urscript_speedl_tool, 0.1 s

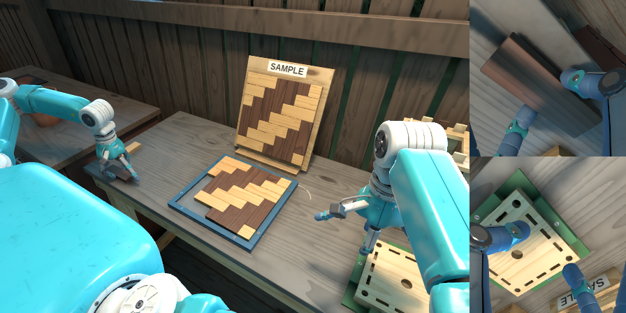R 234 438 310, 0 100 0, 48 0 87, 43, tips 0 -28 123, 93 0 112, 0 28 123, -94 0 110. L -406 564 679, 0 100 0, -54 0 -84, 32, tips 0 23 123, 91 0 113, 0 -22 123, -92 0 112. Base. Camera 588, -2 60 80, 100 4 0

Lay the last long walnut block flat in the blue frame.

speedl(in_tool([0.000, 0.000, 0.000, 0.00, 0.00, 0.00]), a=5) # right
rq_move(169) # right
set_thumb([0.000, 0.000, 0.000]) # right
set_index([0.000, 0.000, 0.000]) # right
set_middle([0.000, 0.000, 0.000]) # right
set_ring([0.000, 0.000, 0.000]) # right
speedl(in_tool([0.050, -0.020, -0.074, 0.01, 0.00, -0.51]), a=5) # left
rq_move(220) # left
set_thumb([0.000, 0.000, 0.000]) # left
set_index([-0.010, 0.000, 0.007]) # left
set_middle([0.000, 0.000, 0.000]) # left
set_ring([0.000, 0.000, 0.000]) # left
set_base([0.000, 0.000, 0.00])
